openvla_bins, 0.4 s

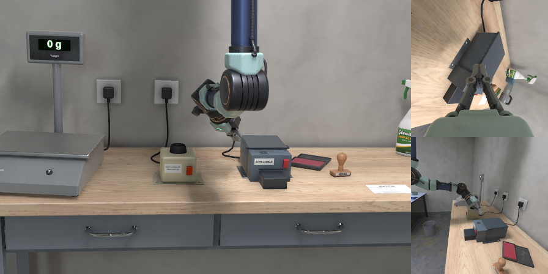R 95 -2 1934, 38 48 79, 38 -86 35, 0. Base. Camera 610, 3 -97 -25

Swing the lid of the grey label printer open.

129 146 134 129 127 126 0 128 128 128
